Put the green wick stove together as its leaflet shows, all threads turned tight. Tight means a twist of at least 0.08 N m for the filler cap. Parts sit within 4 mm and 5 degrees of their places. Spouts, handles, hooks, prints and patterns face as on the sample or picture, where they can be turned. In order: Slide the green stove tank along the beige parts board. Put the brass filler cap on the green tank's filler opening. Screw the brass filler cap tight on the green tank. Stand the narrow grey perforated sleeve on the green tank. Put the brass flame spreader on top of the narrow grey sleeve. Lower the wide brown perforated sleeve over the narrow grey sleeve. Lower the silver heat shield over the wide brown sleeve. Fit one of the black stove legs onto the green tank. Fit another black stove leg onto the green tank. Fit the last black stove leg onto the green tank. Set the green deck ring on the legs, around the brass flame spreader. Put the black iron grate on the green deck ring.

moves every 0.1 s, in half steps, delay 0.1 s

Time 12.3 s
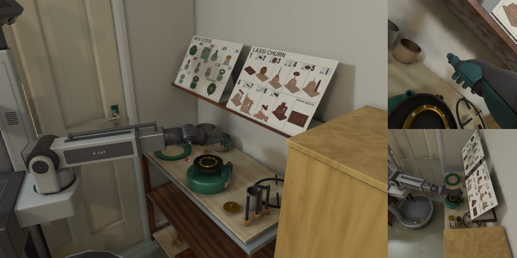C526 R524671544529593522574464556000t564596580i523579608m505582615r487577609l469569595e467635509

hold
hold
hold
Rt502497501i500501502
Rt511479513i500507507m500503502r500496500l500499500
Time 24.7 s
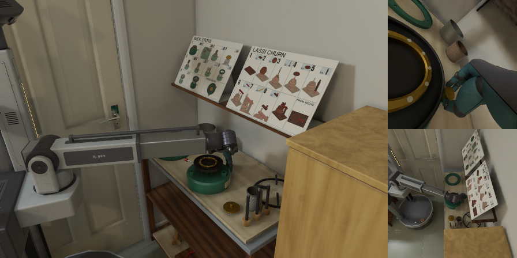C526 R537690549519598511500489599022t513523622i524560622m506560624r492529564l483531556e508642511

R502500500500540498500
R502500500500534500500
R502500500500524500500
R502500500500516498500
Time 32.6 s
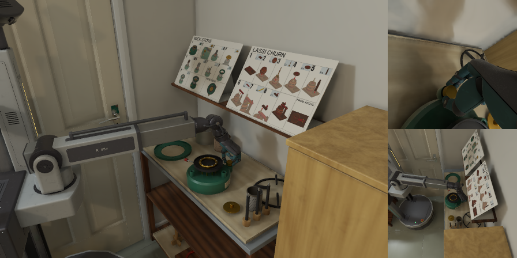C526 R538691548483599503597517483023t516527622i524563623m507566623r492529564l483531556e496636538

hold
Rt499510497i499492498m499491497
Rt499503499i500497499m500497499
Rt500499500i500501500m500501500r500500499
Rr500499500
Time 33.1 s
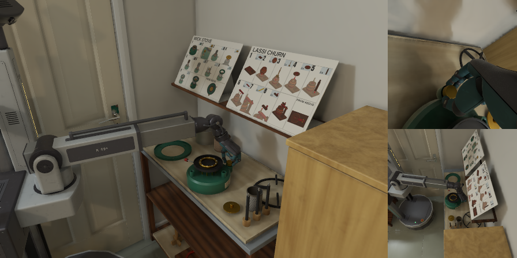C526 R538691548483599503597517481024t517526622i525564623m507567623r492529564l483531556e496636539

Rt500499500i499500500m500501500r499500500
Rt500499500i499500500r500501500
Rt500497500i499501500m500503500r500501500
Rt499494500i499508499m500507499r500500503l500499504
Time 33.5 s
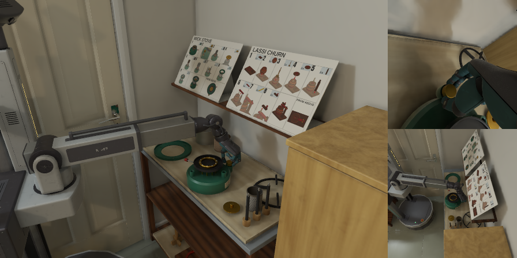C526 R538691547483598503597517481028t517525622i525567623m507568624r492529565l483531556e495636539

Rt499491500i499512499m500509499r499500503l499500505
Rt499494500i499511499r499499506l499501509
Rt499498500i500504500m500503500r499502508l500501508
Rl500501504
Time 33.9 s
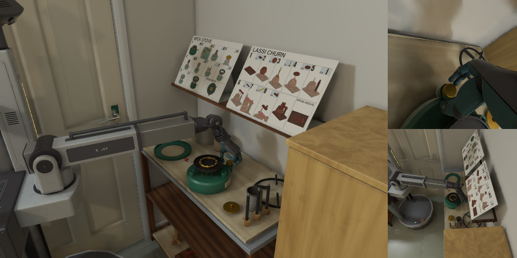C526 R538691547482598503597518481046t516517622i523579622m507577623r492529570l482531563e495636538

Rr500502505l501500505
Ri500499500r500501503l500501504
Rl500501502
Rr500500501l500501502
hold
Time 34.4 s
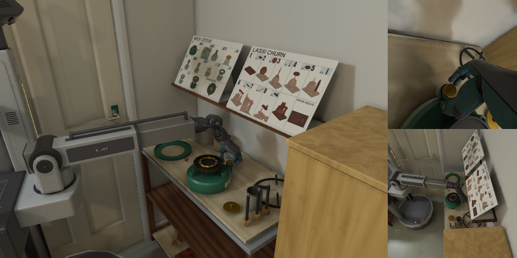C526 R538691547482598503597518481045t515518622i524577623m507578623r491531578l482532569e496636539

hold
R502500500500492500500l500500501
R502500500500482500500
R502500500500470500500
R500500500500460500500
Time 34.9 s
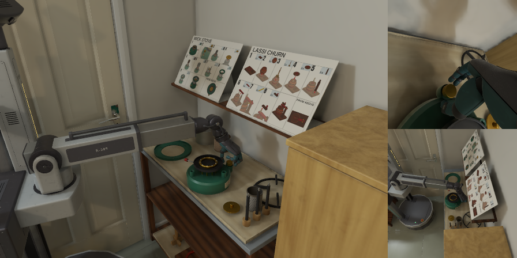C526 R538691547482598501598518490045t515518622i524577623m507578623r492531578l482532570e496636538

R500500500500448500500
R502500500500442500500
R502500500502440500500
R500500500502438502500
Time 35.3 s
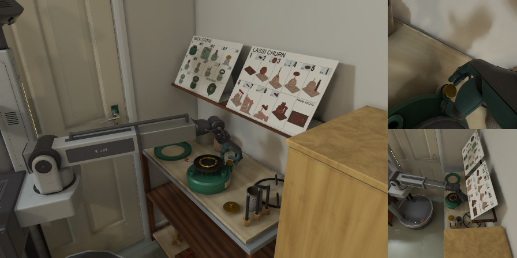C526 R538691547483598494594518528045t515518622i524577623m507578623r492531578l482532570e497636532

R500500500500438500500
R502500500500438500500
R500500500500438500500
R500500500500440500500
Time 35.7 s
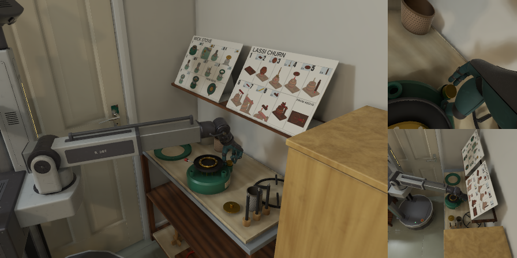C526 R538691548486598488575518563044t515518622i524577623m507578623r492531578l482532570e502636526

R500500500500446502500
R500500500500454502500
R500500498502466500500
R502500498500476500500
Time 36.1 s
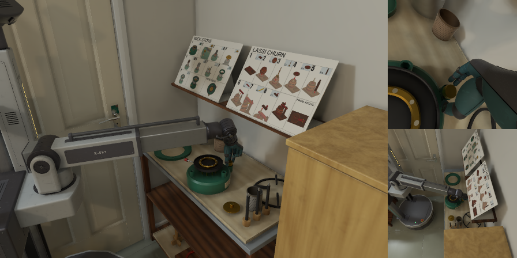C526 R538691548492598484541518589044t515518622i524577623m507578623r492531578l482532570e509636524

R502500498500488502500
hold
R500500500500500500500
hold
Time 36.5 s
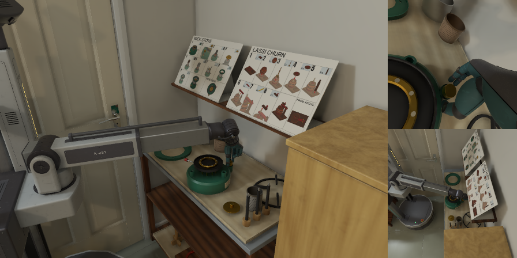C526 R538691547493598484534518592044t515518622i524577623m507578623r492531578l482532570e511636523

Rt500501500i500499500m499498500
Rt500504500i500495500m499495500
Rm500495500
Rt500504500m500495500
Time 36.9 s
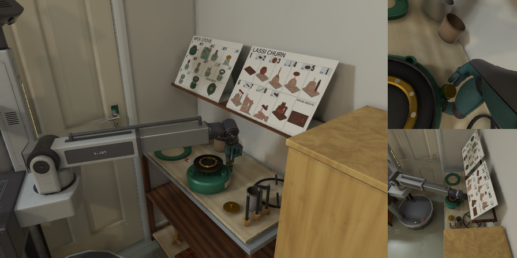C526 R538691548493598483534518592039t515520622i524574623m506574623r492531578l482532570e511636523

Rt500503500i500497500m500495500
Rt500503500i500497500m500495500
Rt499503500i500497500m500495500
Rt499504500i500497500m500495500
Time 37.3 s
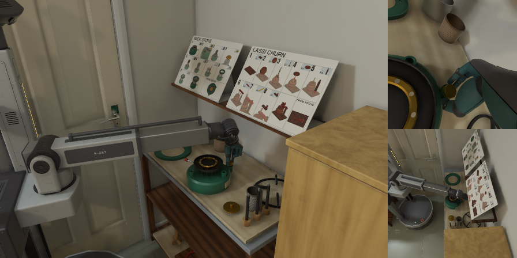C526 R538691548493598483534518592030t516524622i524570623m506568623r492531578l482532570e511636523

Rt500504500i500497500m500495500
Rt500504500i500497500m500500499
Rt500499500i500497500m500501499
Ri500496500
Rt501506499i500499500m500495499r500500499
Rt501512497i499496499m500492498r500499496l501500497
Rt501509498i499498499m500495499l502499496
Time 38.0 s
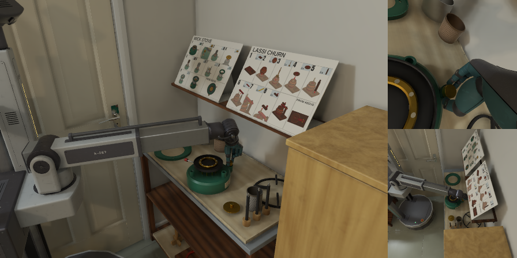C526 R538691548493598484534518592026t515525622i524567623m506567623r492531578l482532570e511636523

Rt501509498i499496499m500495499r500499496
Rt501511497m500494498r500499496l502499496
Rt501512497i499495499m500493498r500499496l501499496
Rr500499496l501499496
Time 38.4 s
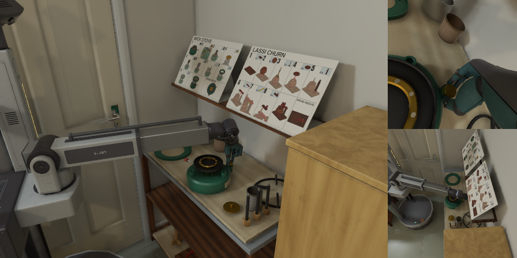C526 R538691548493598484534518592024t515527622i523567623m506566623r492530574l483531565e511636523

Rt501512496r500499496l501499496
R500500498500506500500m499492497r500499496l501500497
R500500498500514500500t501513496i500495499r500499496
R502500498500522500500i500494499r500499496l500501498
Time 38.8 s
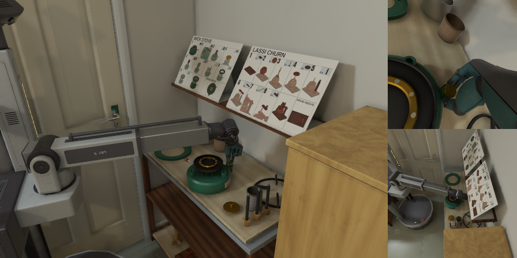C526 R538691548493598484535517592024t515527622i523567623m506566623r492529570l484530560e511636523

R502500498500530500500m500491497r500500496
R502500498500540500500t502513496l500501499
R502500498498546500500t502514496r500500497l500501499
R502500498498546500500t502515495r500500497
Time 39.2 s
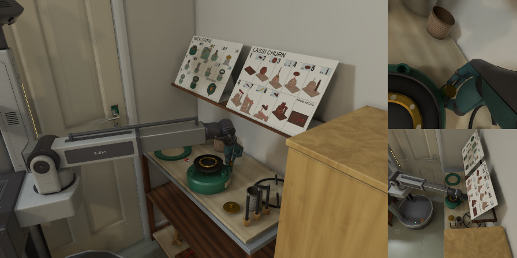C526 R538691547490598486555517582023t514527622i524566623m506565623r492528566l483531558e507636524

R502500498500546500500t502516495i499493498m499491497
R502500498500548500500r500501498
R502500498500548500500
R502500498500546500500
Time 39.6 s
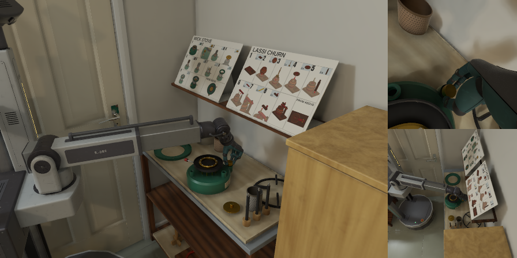C526 R538691547485598490580518558023t515527622i524566622m506565623r492528564l483531556e501636527

R502500498500546500500
R502500498500546500500
R502500498498548502500
R502500498498548502500
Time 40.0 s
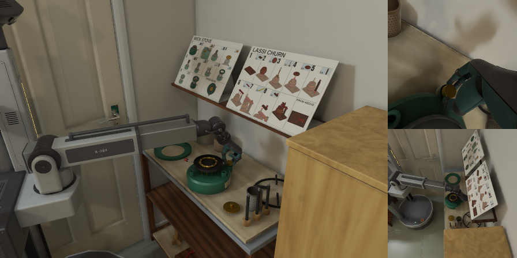C526 R538691547483598496595517527023t515527622i524566622m506564622r492529564l483531556e497636531

R502500498500546500500
R502500498500542500500
R502500498500536500500
R502500498500526500500
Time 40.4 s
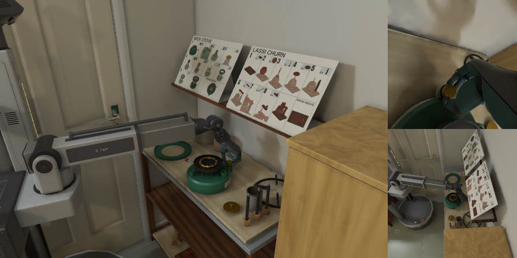C526 R538691547482598501598518493023t515527622i524565622m506564622r492529564l483531556e496636536

R502500500500518502500
hold
hold
R502500498500500500500t501517494i499495499
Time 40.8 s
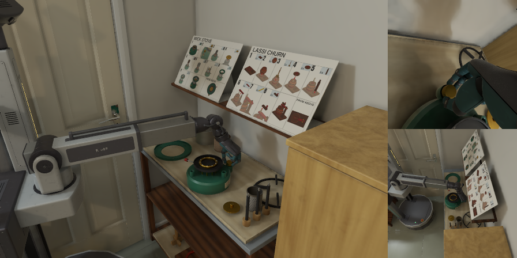C526 R538691547483598503596518479023t515527622i524565622m505564622r492529564l483531556e496636539

hold
Rt501513496i499496499m500494498
Rt500504499i500499500m500498499
Rt501500500i500501500m500501500r500501500
Rt500499500r500501500
Ri500501500m500501500r500499500
Rt500499500i500501500m500501500r500499500
Rt500498500i500503500m500503500
Rt500494499i500508500m500509500r500500503l500499504
Rt500493499i500510500m500510500r499500503l500500504
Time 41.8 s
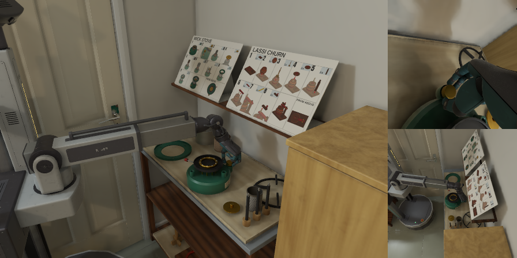C526 R538691547483598503596518479029t515523622i524568622m505567623r493529565l483531557e496636539

Rt500496500i500507501m501508500r499502509l499501507
Rl500500505
Rr500501505l500501508
Rr500501505l500501507
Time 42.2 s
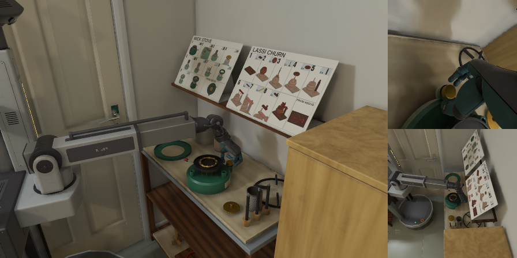C526 R538691547483598503596518479044t515518622i524577623m506577623r492530573l482531563e496636539

Rr500501503
Rr499501502
hold
Rl500500501
R500500500500498500500
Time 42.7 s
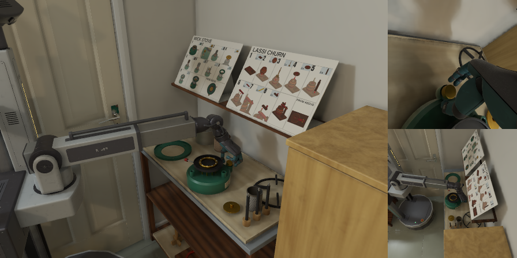C526 R538691547483598503596518479044t515518622i524577623m506577623r491531578l482532570e496636539

R500500500500492500500
R502500500500482500500
R502500500500470500500
R500500500500460500500
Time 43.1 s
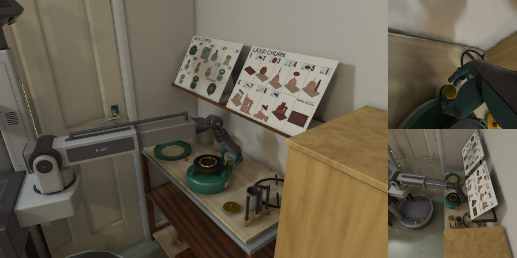C526 R538691547482598501598518489044t515518622i524577623m506577623r491531578l482532570e496636538

R500498502500448500500
R500498502500442500500
R500500500502438500500
R500502500502438502500
